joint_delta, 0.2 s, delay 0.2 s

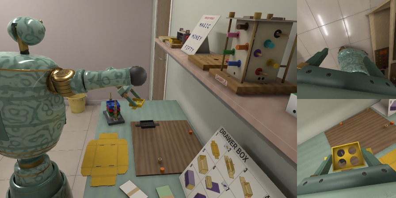R joints 116 65 -118 128 117 -146 18, 414 -427 991, 14 -70 -70, -98 -19 -1, 88. L joints 7 -4 -9 112 51 -142 63, 371 179 725, 0 0 -100, 0 -100 0, 110. Torso joints 296. Base. Camera -586 -897 1482, 85 34 -40, 38 -92 4

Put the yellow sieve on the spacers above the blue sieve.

R515358521544533521513499 B500500500
